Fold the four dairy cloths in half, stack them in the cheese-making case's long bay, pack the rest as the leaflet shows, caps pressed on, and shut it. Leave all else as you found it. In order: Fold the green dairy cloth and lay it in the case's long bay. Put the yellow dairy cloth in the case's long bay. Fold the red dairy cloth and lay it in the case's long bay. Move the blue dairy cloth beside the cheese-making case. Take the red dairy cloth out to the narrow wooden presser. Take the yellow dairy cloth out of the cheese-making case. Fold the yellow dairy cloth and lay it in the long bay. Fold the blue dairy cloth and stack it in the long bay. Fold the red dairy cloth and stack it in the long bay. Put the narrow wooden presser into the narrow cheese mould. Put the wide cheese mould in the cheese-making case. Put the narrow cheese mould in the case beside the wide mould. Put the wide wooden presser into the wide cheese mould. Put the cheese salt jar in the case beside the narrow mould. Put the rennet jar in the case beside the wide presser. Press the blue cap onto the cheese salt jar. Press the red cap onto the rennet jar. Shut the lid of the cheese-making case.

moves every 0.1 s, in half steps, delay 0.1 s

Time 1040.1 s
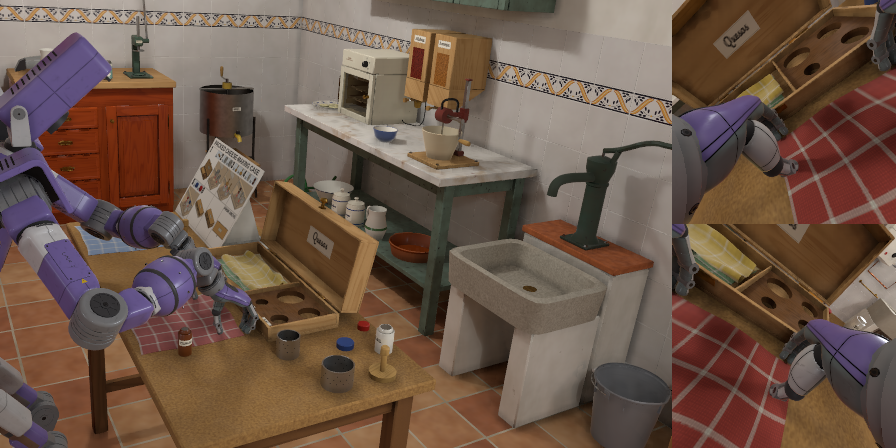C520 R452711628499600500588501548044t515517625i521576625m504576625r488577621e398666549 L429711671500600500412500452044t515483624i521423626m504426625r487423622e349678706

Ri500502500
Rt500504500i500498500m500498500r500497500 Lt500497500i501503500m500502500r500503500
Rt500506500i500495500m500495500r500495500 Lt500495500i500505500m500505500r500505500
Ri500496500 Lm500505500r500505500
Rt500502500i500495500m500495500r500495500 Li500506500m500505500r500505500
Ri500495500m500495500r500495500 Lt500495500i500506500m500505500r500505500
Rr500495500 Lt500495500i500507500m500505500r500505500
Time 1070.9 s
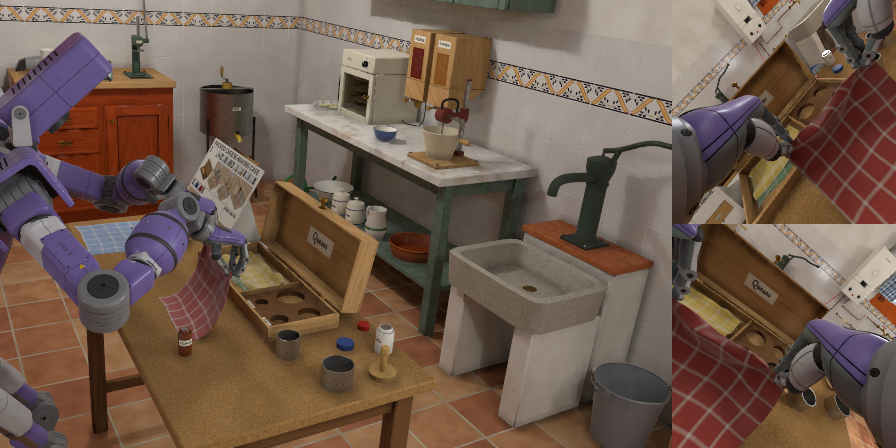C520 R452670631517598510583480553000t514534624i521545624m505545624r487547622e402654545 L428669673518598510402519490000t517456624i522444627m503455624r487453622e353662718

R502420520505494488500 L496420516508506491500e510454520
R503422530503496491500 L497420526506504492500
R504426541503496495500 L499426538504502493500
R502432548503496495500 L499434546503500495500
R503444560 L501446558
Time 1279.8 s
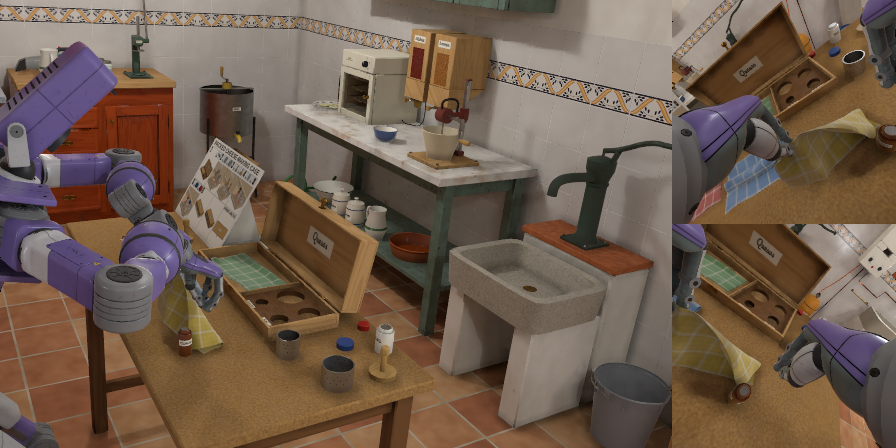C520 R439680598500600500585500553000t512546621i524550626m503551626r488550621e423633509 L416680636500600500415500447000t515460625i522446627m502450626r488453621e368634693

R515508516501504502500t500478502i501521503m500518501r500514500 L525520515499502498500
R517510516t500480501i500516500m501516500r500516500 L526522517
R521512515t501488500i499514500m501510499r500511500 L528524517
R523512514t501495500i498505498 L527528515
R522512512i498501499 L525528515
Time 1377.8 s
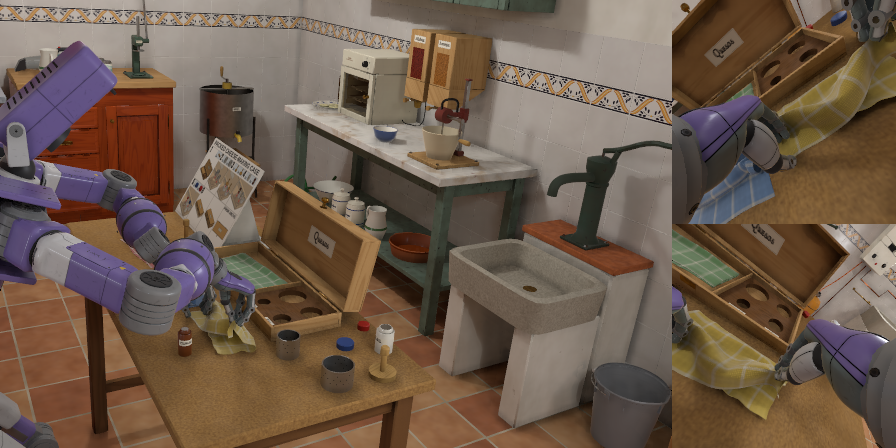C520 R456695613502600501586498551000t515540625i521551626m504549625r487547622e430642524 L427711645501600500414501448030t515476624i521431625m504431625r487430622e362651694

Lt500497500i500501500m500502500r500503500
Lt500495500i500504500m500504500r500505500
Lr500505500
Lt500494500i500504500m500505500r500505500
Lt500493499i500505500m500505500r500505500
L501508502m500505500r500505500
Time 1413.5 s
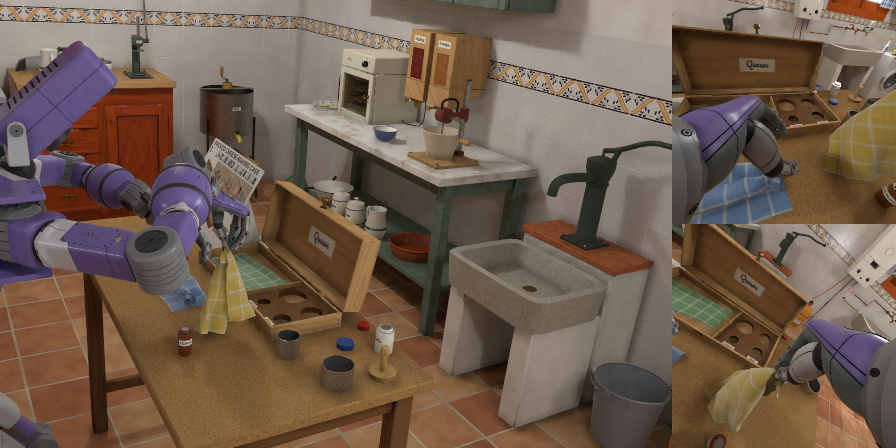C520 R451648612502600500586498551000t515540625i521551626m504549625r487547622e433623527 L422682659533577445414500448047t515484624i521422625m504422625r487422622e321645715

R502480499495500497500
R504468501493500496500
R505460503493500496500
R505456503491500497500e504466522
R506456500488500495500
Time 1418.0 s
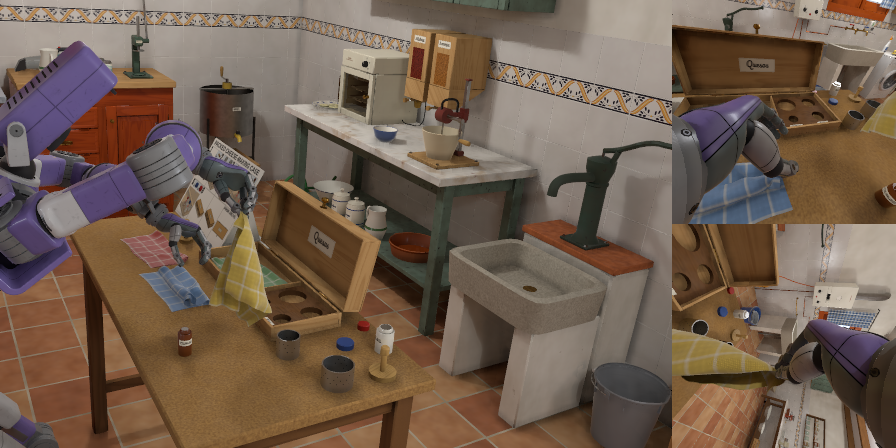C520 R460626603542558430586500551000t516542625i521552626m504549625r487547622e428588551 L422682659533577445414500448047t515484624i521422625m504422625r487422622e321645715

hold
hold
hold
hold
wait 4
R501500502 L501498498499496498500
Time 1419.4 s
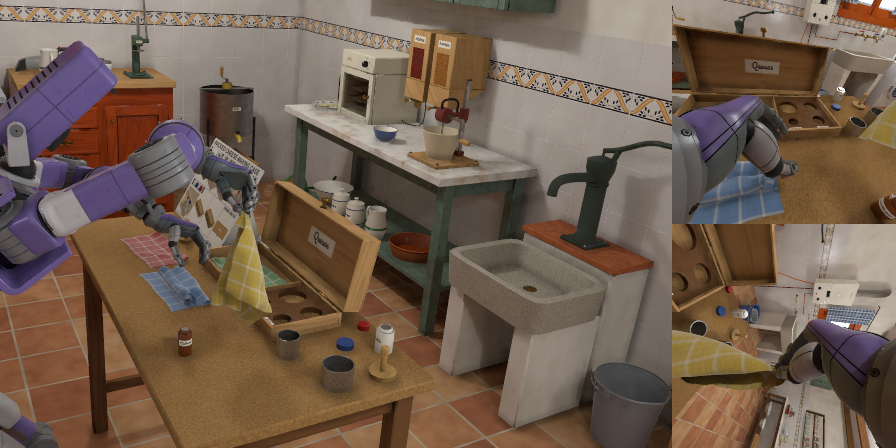C520 R461626605540557429587499549000t516542625i521552626m504549625r487547622e428588553 L422680657540575447420501441047t515484624i521422625m504422625r487422622e323647714

R508500512500506500500 L504490480498482494500
R505500511500506500500 L504490480496482495500e525514493
R505500511500504500500e495492518 L504490480496482495500
R505500511500504500500e491488519 L503490480496482495500
R506498513500506500500e491488519 L503490480496482495500
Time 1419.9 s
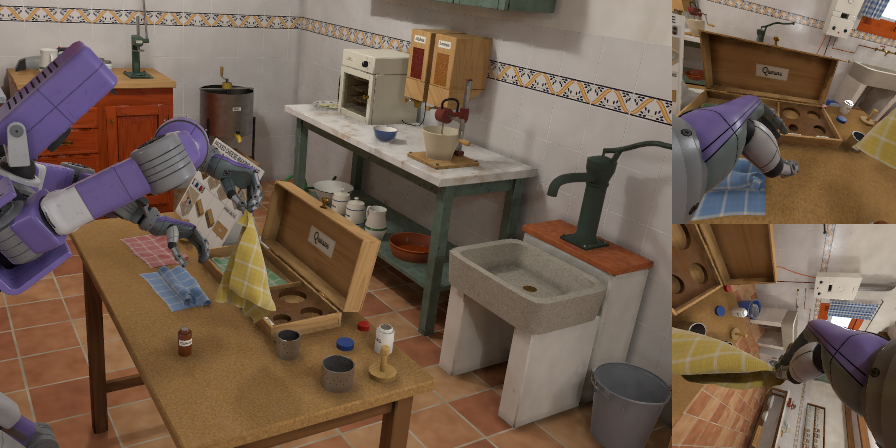C520 R462626608536557427590500544000t516542625i521552626m504549625r487547622e428588558 L424677652552571452430503428047t515484624i521422625m504422625r487422622e329652711

R506500513500506500500e492490521 L505490482496484495500
R506498513500506500500 L505488482496484495500
R505500511500506500500 L504490480496482495500
R507500510500506500500 L504492480496482495500
R507500510500504500500 L504492480496482495500
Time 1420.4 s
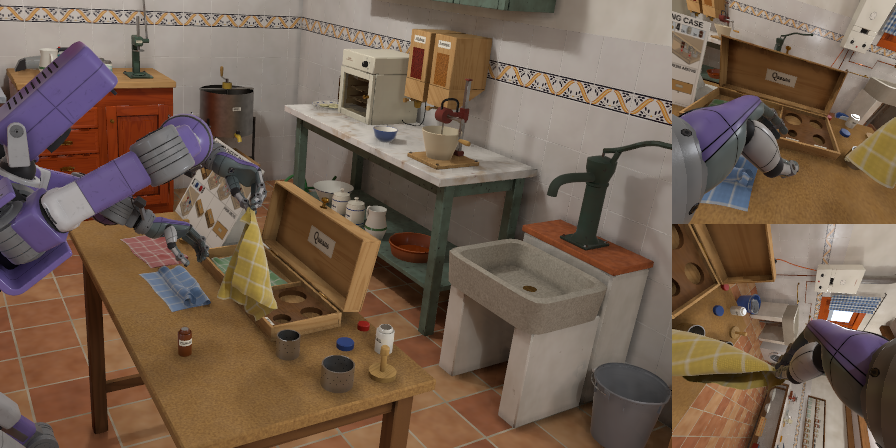C520 R463626611532557424592500539000t516543625i521552626m504549625r487547622e426586564 L425674647562567459443503418047t515484624i521422625m504422625r487422622e337657707

R506500513499504498500 L504492480497482497500
R506500513499506498500 L504490480497484497500
R506500513500506500500 L506490479496482495500
R505500511500506500500 L507492481496482495500
R505500511500506500500e494496521 L509492481496482495500
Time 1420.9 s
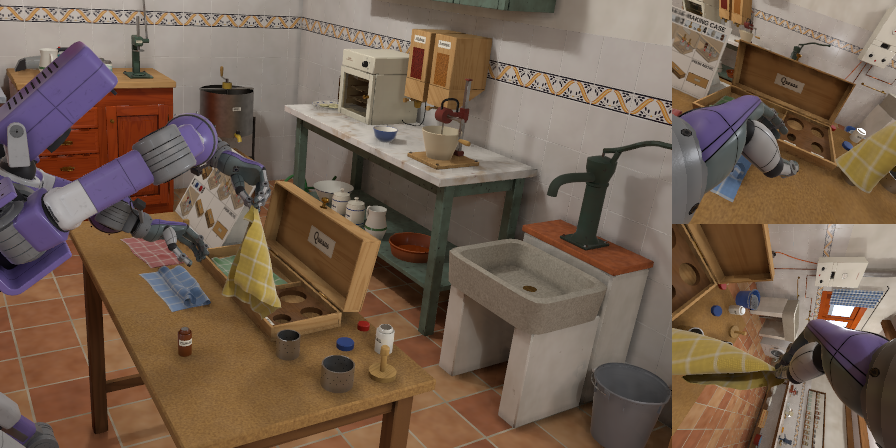C520 R465626615528557423594500534000t516543625i521553626m504549625r487547622e426587569 L427672642571563468457502410047t515484624i521422625m504422625r487422622e347663699

R508502512500506500500e490492522 L509492481496482495500
R506500515500506500500e489492520 L511492482496482495500
R506500513500506500500e490496524 L514492483496484495500
R506498513502506499500e492498523 L516492483498484494500e537502464
R508500514502506499500 L518492482498482494500e536506460
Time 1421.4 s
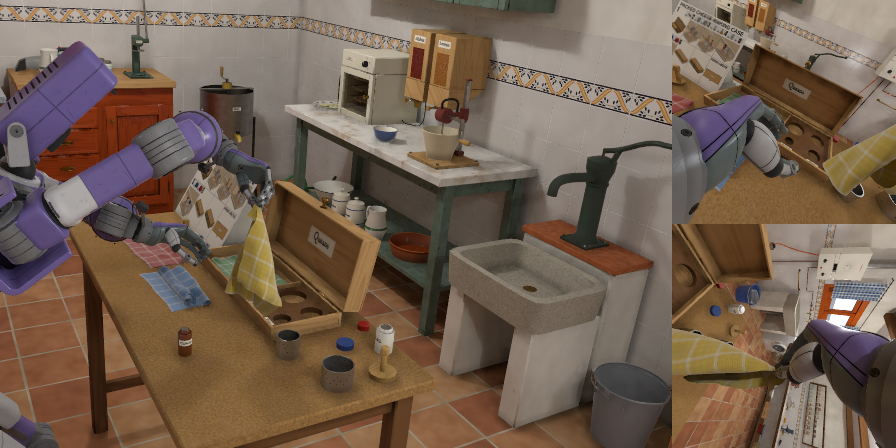C520 R467626618523557421596500528000t516543625i521553626m504549625r487547622e424586575 L430669638578558477472501404047t515484624i521422625m504422625r487422622e357666690

R508500514499506498500 L520490482496482495500e526528446
R508502514499508498500 L517494480496482495500e512556430
R506500515500508500500 L519492480496484493500e497580407
R506498513500506500500 L518494484496482495500e484584390
R506498513500506500500 L516496489497480497500e494552410
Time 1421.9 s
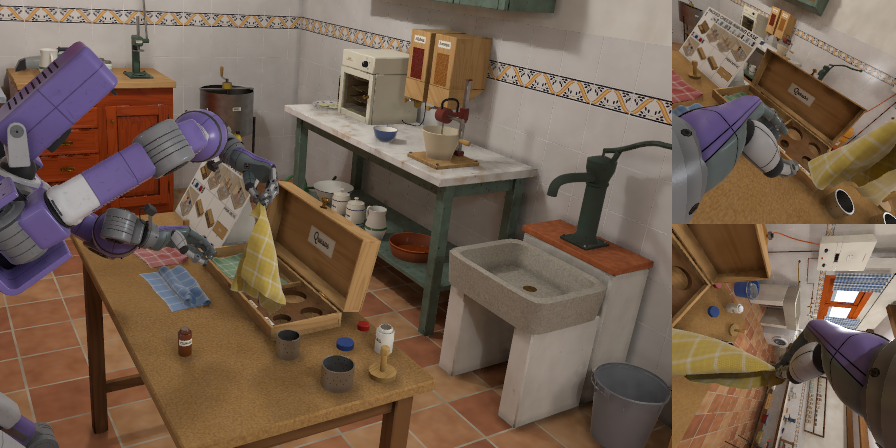C520 R468626622518557420598500522000t516543625i521553626m504549625r487547622e423587581 L435667633584554488487498401047t515484624i521422625m504422625r487422622e362677673

R506500515500506500500 L517496487498480494500e508520435
R508504514500506500500 L519494486498482492500e513508446
R508500514499506498500 L518494484496484495500e512508442
R508500512499508498500 L518494482496482495500e511506440
R506500513500508500500 L518492482498482494500e513500444
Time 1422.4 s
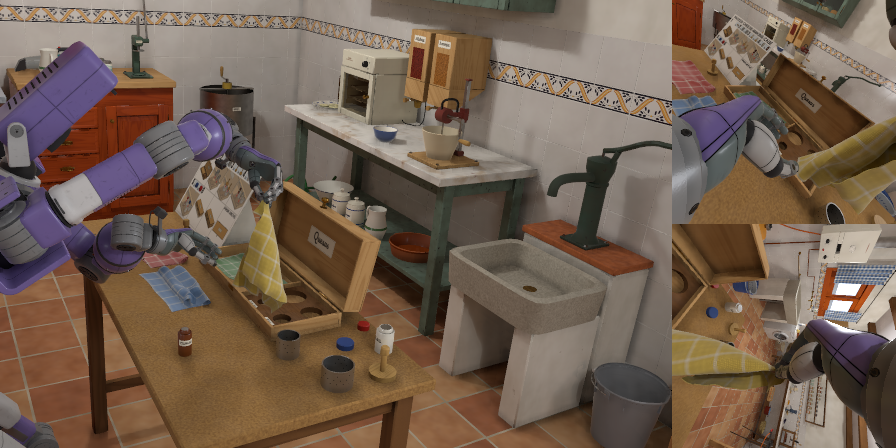C520 R470626625513557419599499516000t516543625i521553626m504549625r487547622e421590587 L440665630586550501504496400047t515484624i521422625m504422625r487422622e363684654

R506500513500506500500 L518492484498484494500e511496453
R505500511500504500500 L515494487496488495500e510494464
R505500509 L510498491497492497500e507496475
R504500505500502500500 L507498494499494498500e505498482
Le502498491
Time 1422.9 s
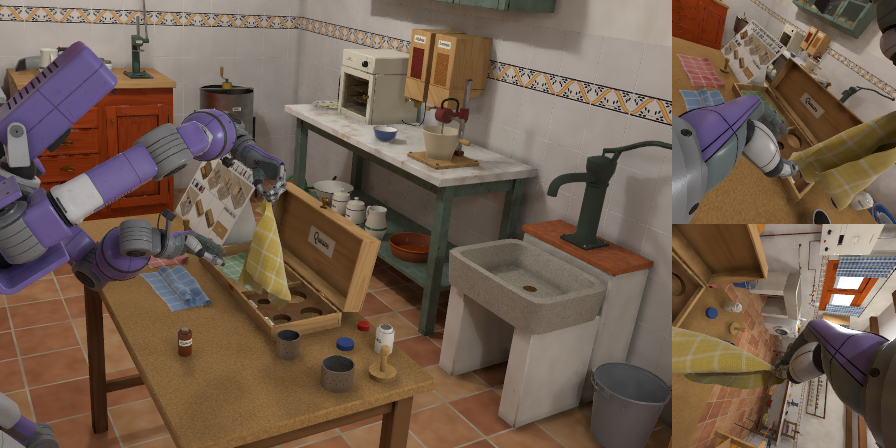C520 R471626628509557418599500511000t516543624i521553626m504548625r487547622e419593593 L444664627588547510516493401047t515484624i521422625m504422625r487422622e366683642

hold
hold
hold
hold
hold
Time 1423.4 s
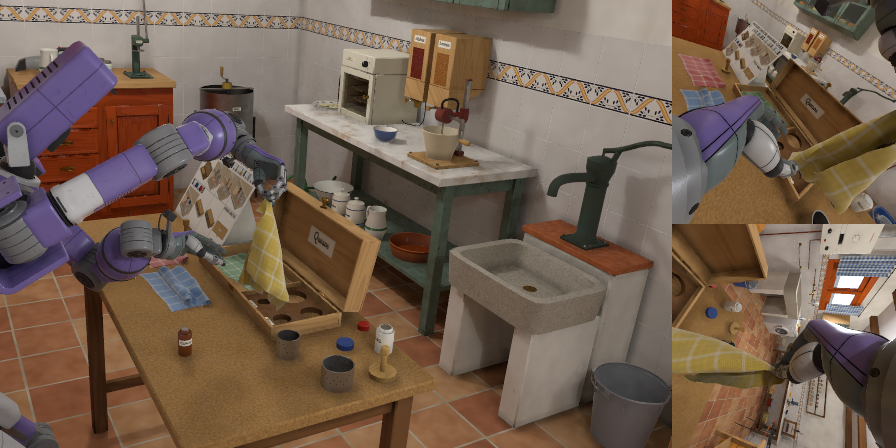C520 R472626628509557418599500511000t516543624i521553626m504548625r487547622e419593594 L444664627588547511516493402047t515484624i521422625m504422625r487422622e366683641

hold
hold
hold
hold
hold
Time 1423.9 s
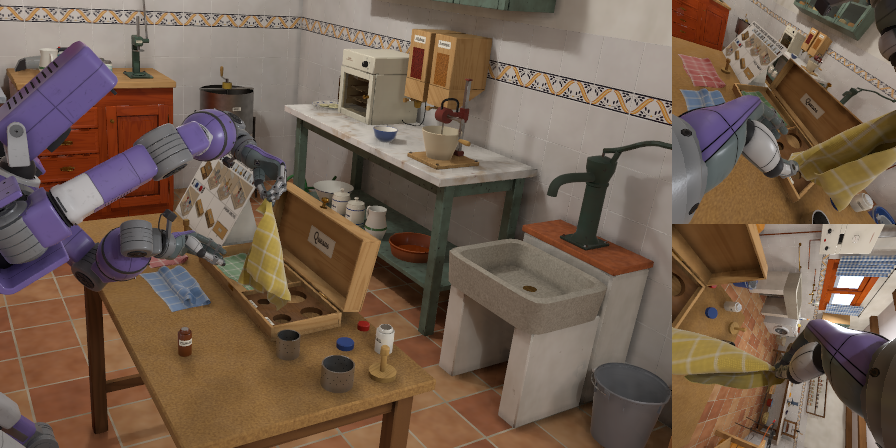C520 R472626628509557418599500511000t516543624i521553626m504548625r487547622e419593594 L444664627588547511516493402047t515484624i521422625m504422625r487422622e366683641

hold
hold
hold
hold
hold
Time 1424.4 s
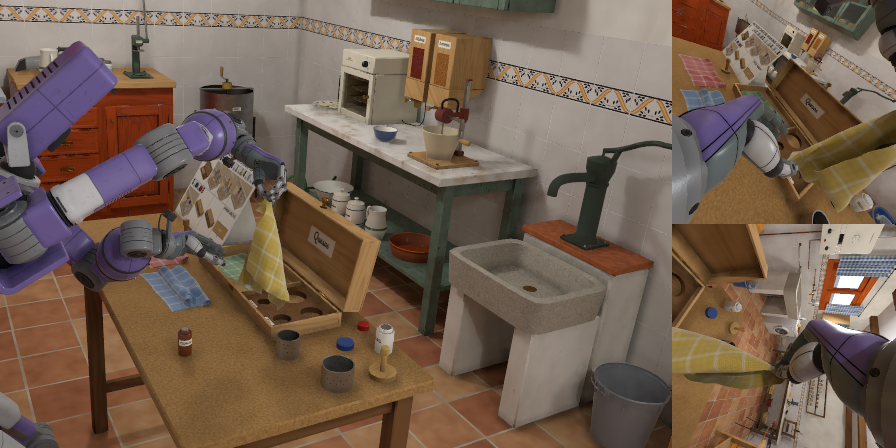C520 R472626628509557418599500511000t516543624i521553626m504548625r487547622e419593594 L444664627588547511516493402047t515484624i521422625m504422625r487422622e366683641

hold
hold
hold
hold
hold
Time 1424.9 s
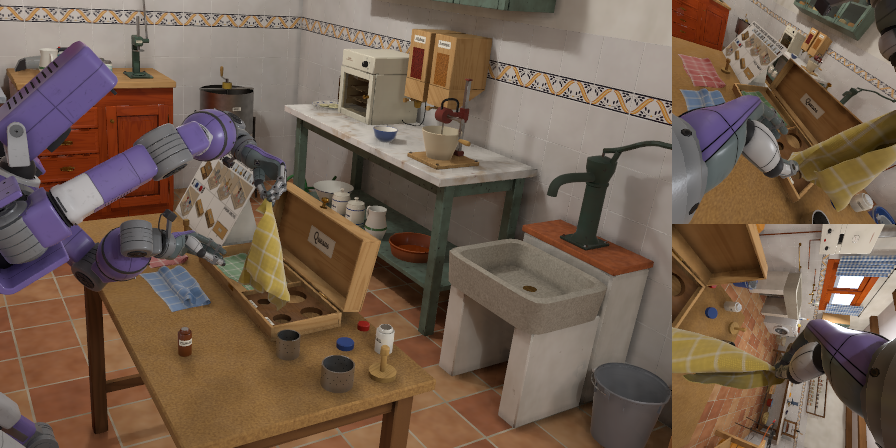C520 R472626628509557418599500511000t516543624i521553626m504548625r487547622e419593594 L444664627588547511516493402047t515484624i521422625m504422625r487422622e366683641

hold
hold
L501500498501500498500t500495500i500504500m500504500r500505500
L503500495501502496500i500505500e503496512
L503500495503504495500t500495500m500504500r500506500e506494519
L505500494504506493500t500496500i500505500m500504500r500505500
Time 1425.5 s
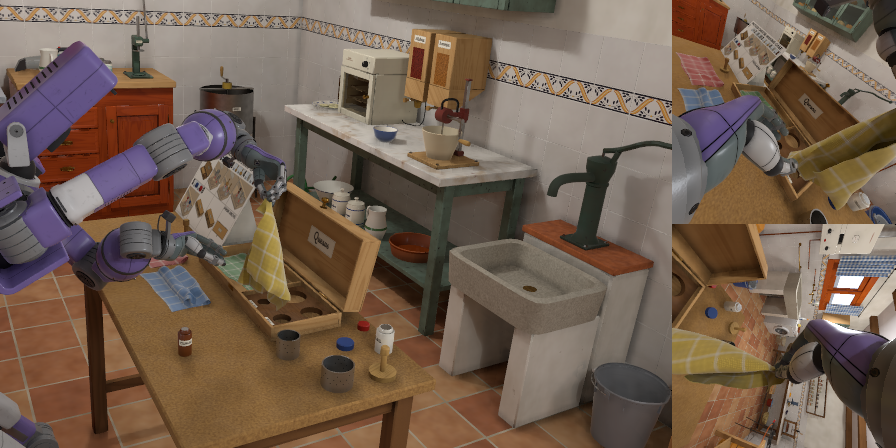C520 R472626628509557418599500511000t516543624i521553626m504548625r487547622e419593594 L444664626589545511515494401039t515480624i521426625m504426625r487426622e366683642

L506500492506508492500t500496500i500504500m500504500e502496522
L506500492506508492500m500504500e504492526
L506500492507508489500t500494499i500503499m500501500e504492526
L506500492505508490500t500499500i500501500m500501500e502494522
L506500492506508492500t500493499i500504500m500501500e504494520
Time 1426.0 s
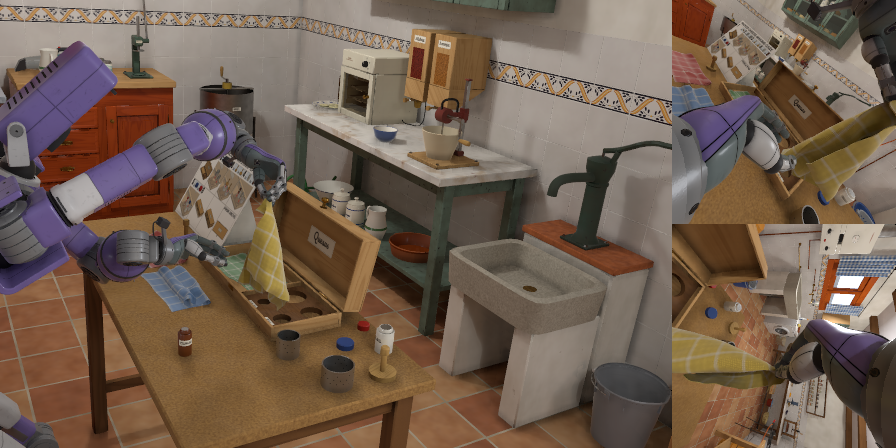C520 R472626628509557418599500511000t516543624i521553626m504548625r487547622e419593594 L446663624593537507508498400029t515474624i521431625m504430625r487431622e367681648

L506498492506508492500t501486496i500508498m500504499e504492520
L506500492505506490500t500499500i501500500m501500500e504490520
L506502492505506490500t499506502i500496501m500500501e504490520
L508500491506508492500t499510503e506490519
L507500494506508492500e506490519
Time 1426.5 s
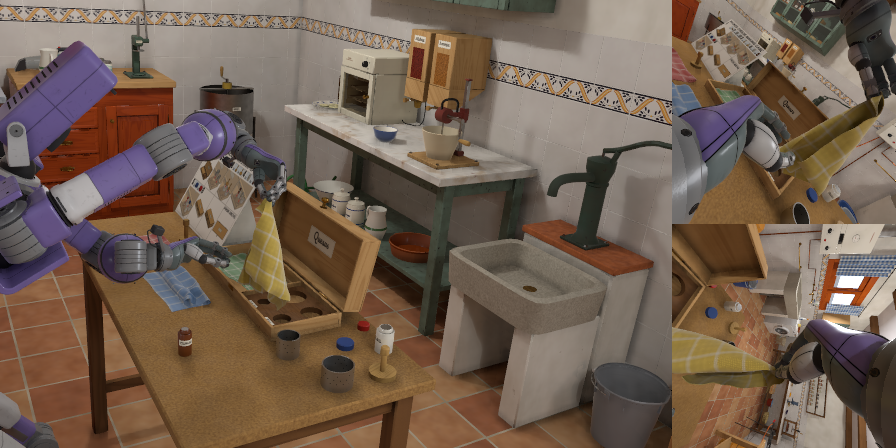C520 R472626628509557418599500511000t516543624i521553627m504548625r487547622e419593594 L448663622596529503502503400025t515472624i521432625m504431625r487431622e368679653

L507500494505508490500t500502500e506488519
L506500492505508490500e505488517
L506500492506508492500e502492514
L506500492508508491500
L508500493507508489500
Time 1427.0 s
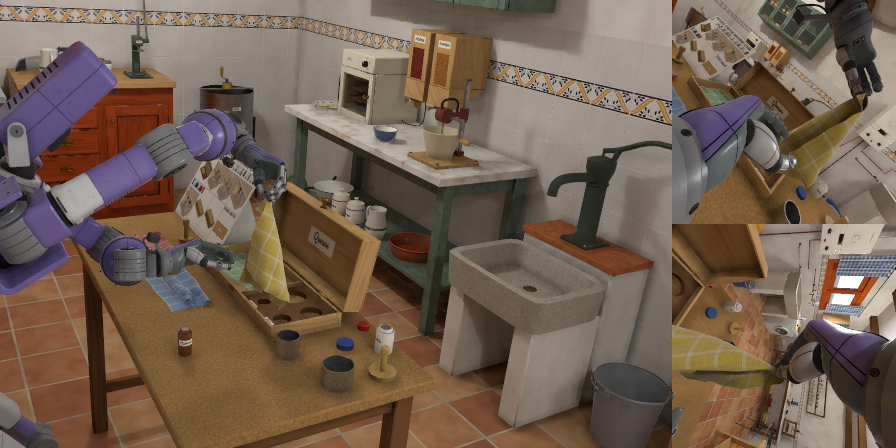C520 R472626628509557418599500511000t516543624i521553627m504548625r487547622e419593594 L450663619598521497495509401029t515475625i521431626m504431626r487431622e369677658

L508500493506506492500
L513502494504506493500
L517502493504506493500
L524502495
L530502497
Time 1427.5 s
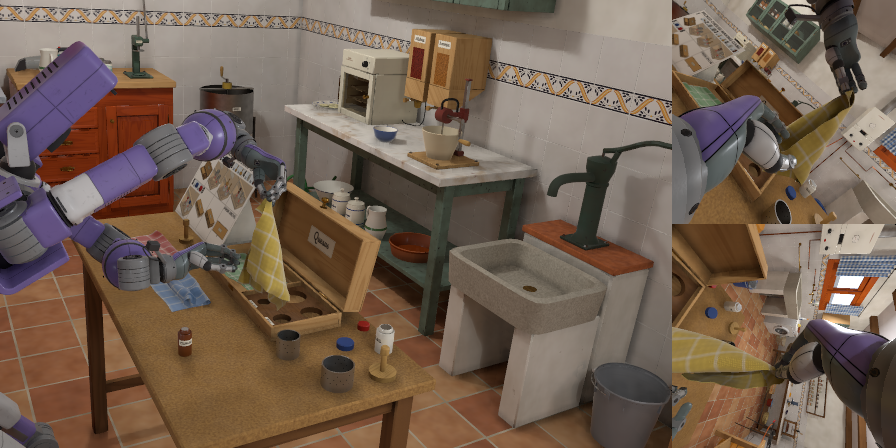C520 R472626628509557418599500511000t516543624i521553627m504548625r487547622e419593594 L453663617599514493491514401029t515475625i521431626m504431626r487431622e369676659

L535504498
L532506497e514488490
L529506498
L527504498
L520502498
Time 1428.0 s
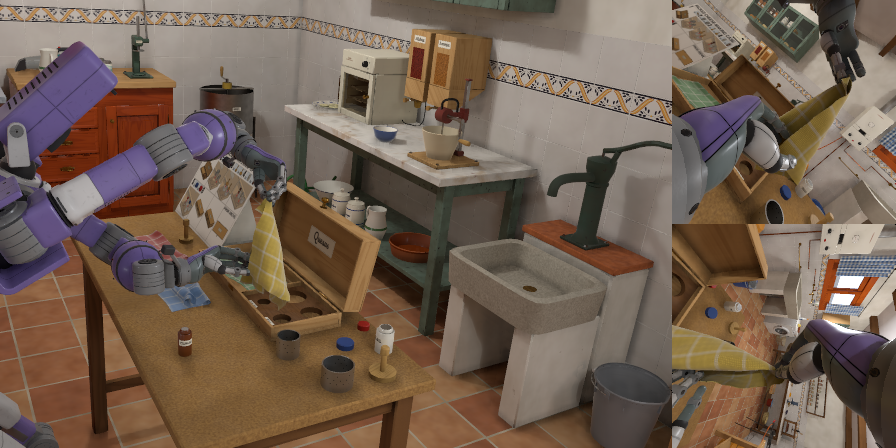C520 R472626628509557418599500511000t516543624i521553627m504548625r487547622e419593594 L462664617599514493491514401029t515475625i521431626m504431626r487431622e372674656

L512500498
L506500498
hold
hold
hold
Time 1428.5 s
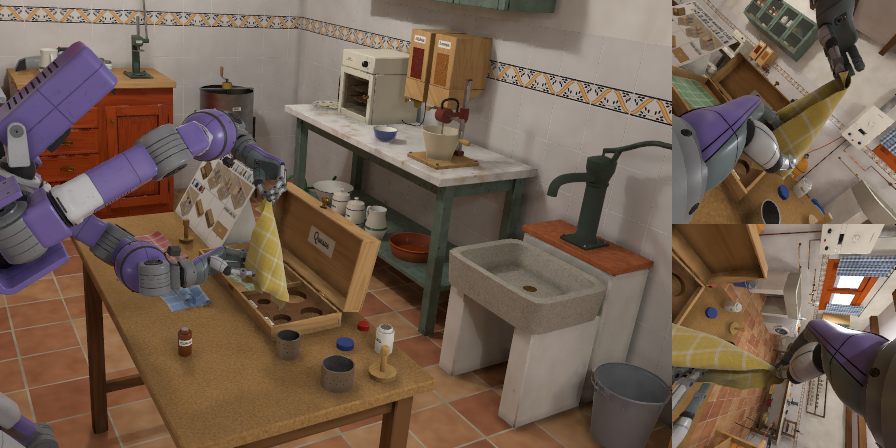C520 R472626628509557418599500511000t516543624i521553627m504548625r487547622e419593594 L464664616599514493491514401029t515475625i521431626m504431626r487431622e373673654

hold
hold
hold
hold
hold
